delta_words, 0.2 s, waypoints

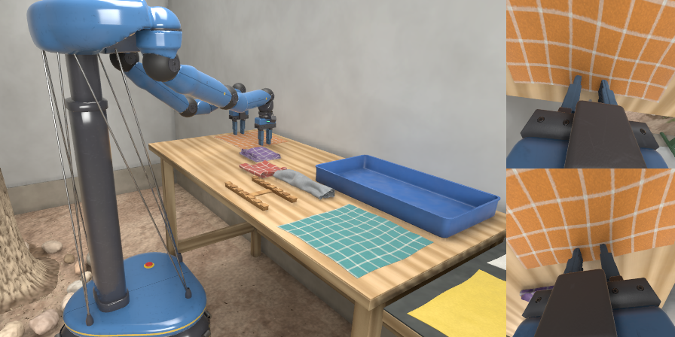R 64 464 1752, 0 100 0, 84 0 54, 34. L -71 464 1959, 0 100 0, -84 0 -54, 34. Base. Camera 478, 0 32 95, 100 -1 0

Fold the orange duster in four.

R down 3 tipaway 0 L down 3 tipaway 0 B500500500
